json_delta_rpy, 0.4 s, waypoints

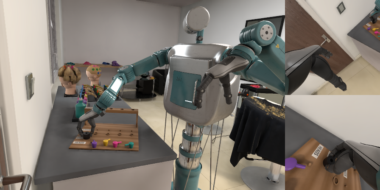R 615 -202 32, 0 0 -100, 76 -65 0, 26, tips 15 26 124, 23 68 125, 6 66 125. L 438 381 339, 0 0 -100, -97 26 0, 96, tips 15 12 123, 21 -106 124, 4 -106 125. Base. Camera 928 679 476, -58 -78 -24, -81 59 6

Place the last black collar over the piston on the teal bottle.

{"right": {"position": {"x": -4.3, "y": -20.0, "z": 34.4}, "rotation": {"roll": -0.2, "pitch": 0.0, "yaw": 4.8}, "grip": 0.12, "thumb": {"thumb_x": 2.1, "thumb_y": 25.1, "thumb_z": -8.0}, "index": {"index_x": -1.6, "index_y": -13.4, "index_z": -3.6}, "middle": {"middle_x": -0.2, "middle_y": -13.1, "middle_z": -4.9}}, "left": {"position": {"x": 0.0, "y": 0.0, "z": 0.1}, "rotation": {"roll": -0.3, "pitch": 0.0, "yaw": 0.8}}, "base": {"forward": -0.1, "left": -0.6, "turn_left": 0.0}}
